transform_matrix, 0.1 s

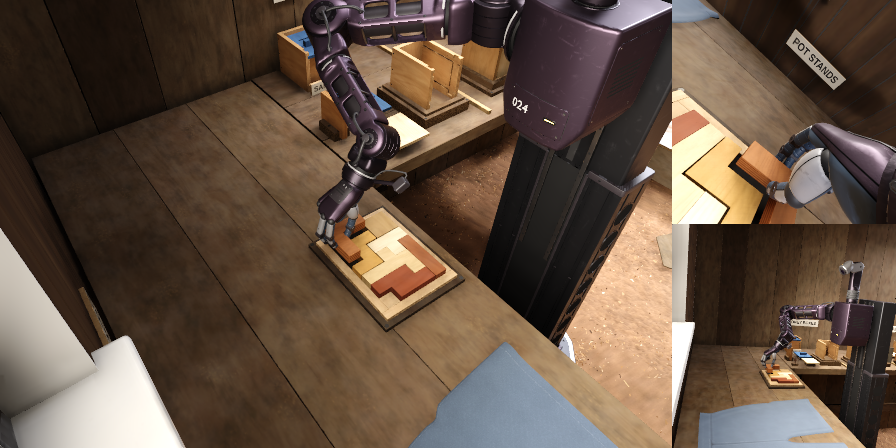R 439 -133 62, 0 2 -100, 100 1 0, 22, tips 12 22 104, 20 57 106, 5 57 105, -9 36 47, -18 35 43. Base. Camera 826 423 795, -39 -58 -72, -82 57 -1
matrix: -0.005 1.000 0.000 0.439 1.000 0.005 0.017 -0.133 0.017 0.000 -1.000 0.062; gripper: 0.022; thumb: 0.012 0.022 0.104; index: 0.020 0.057 0.106; middle: 0.005 0.057 0.105; ring: -0.009 0.036 0.047; little: -0.018 0.035 0.043
base: 0.000 0.000 0.000

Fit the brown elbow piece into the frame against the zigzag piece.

matrix: 0.004 1.000 0.005 0.439 1.000 -0.004 0.027 -0.134 0.027 0.005 -1.000 0.054; gripper: 0.008; thumb: 0.014 0.037 0.100; index: 0.019 0.049 0.103; middle: 0.005 0.051 0.102; ring: -0.009 0.035 0.047
